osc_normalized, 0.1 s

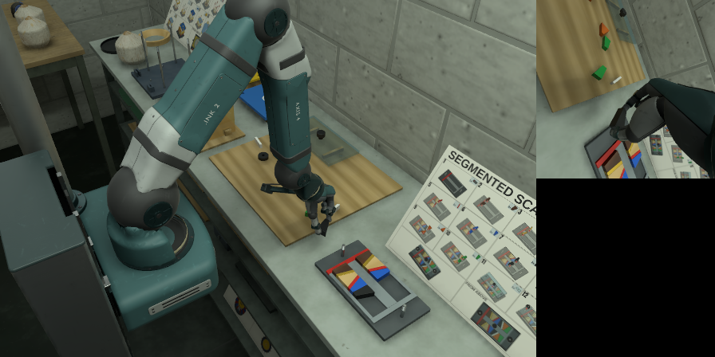R 470 33 95, 2 -25 -97, 91 41 -9, 24, tips 15 19 124, 16 72 125, 6 45 62. Base. Camera -55 -600 939, 38 65 -65, 86 -52 -2

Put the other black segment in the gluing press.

[0.060, -0.170, 0.001, 0.000, 0.013, -0.098, 0.81, 0.000, 0.000, 0.000, 0.000, 0.000, 0.000, 0.000, 0.000, 0.000, 0.000, 0.000, 0.000]
